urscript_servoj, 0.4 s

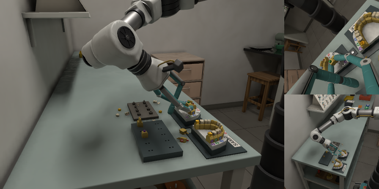R joints 82 7 -110 59 -61 110 -146, 385 -5 70, -71 -26 -65, 62 20 -76, 41, tips 0 53 154, 13 6 201, -13 6 201. Torso joints 401. Base. Camera 606 518 311, -15 -92 -36, -99 16 -1
servoj([1.4325, 0.1156, -1.9215, 1.0246, -1.0634, 1.9121, -2.5561])
rq_move(195)
set_thumb([0.000, 0.053, 0.154])
set_index([0.013, 0.006, 0.201])
set_middle([-0.013, 0.006, 0.201])
set_torso([0.401])
set_base([0.000, 0.000, 0.0000])

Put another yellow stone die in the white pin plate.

servoj([1.4202, 0.1083, -1.9271, 1.0032, -1.0725, 1.9074, -2.5700])
rq_move(217)
set_thumb([0.000, 0.054, 0.154])
set_index([0.008, 0.005, 0.199])
set_middle([-0.008, 0.005, 0.200])
set_base([0.000, 0.000, -0.0003])
